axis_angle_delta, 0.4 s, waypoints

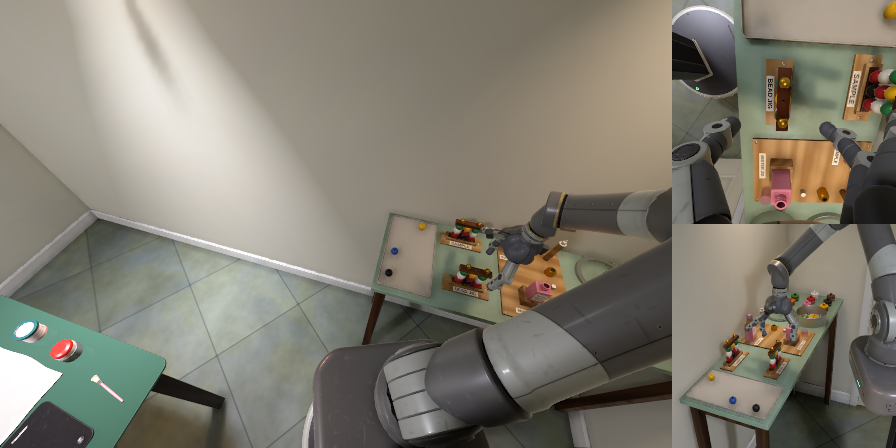R 397 -382 152, 7 12 -99, 92 -39 2, 106, tips 0 -70 176, 30 125 157, 0 59 178, -30 125 157. Base. Camera 15 149 895, 62 -6 -78, -10 -100 0

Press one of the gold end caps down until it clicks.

position: 0.1 0.0 0.0; rotation: -0.98 0.20 -0.03 2.6; gripper: 7.6; thumb: 0.0 1.3 0.0; index: 0.0 0.0 0.0; middle: 0.0 -1.9 0.0; ring: 0.0 0.0 0.0
base: 0.0 0.0 0.0
